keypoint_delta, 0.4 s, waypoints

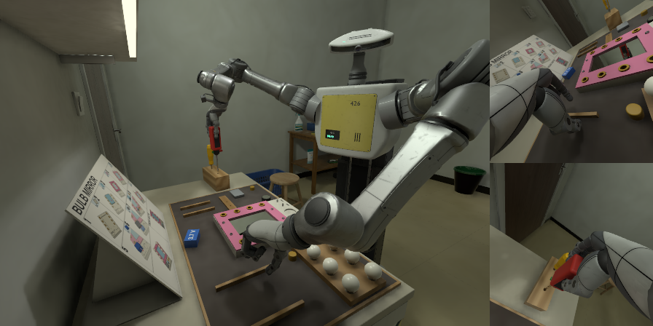R -150 167 1007, -3 100 -1, -45 0 89, 36, tips 14 25 134, 26 76 135, 7 77 135, -12 75 131. L 16 377 433, -21 97 15, 79 26 -55, 27, tips 14 -21 134, 16 -81 135, 7 -47 80, -11 -43 71. Base. Camera 426, -1 29 96, 100 5 0

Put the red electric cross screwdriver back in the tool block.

R502517499494500513506500487t502542483i496475492m499486496r501493498 L500500500496498503504501498t500500500i500500500m499500500r500500501 B500500500
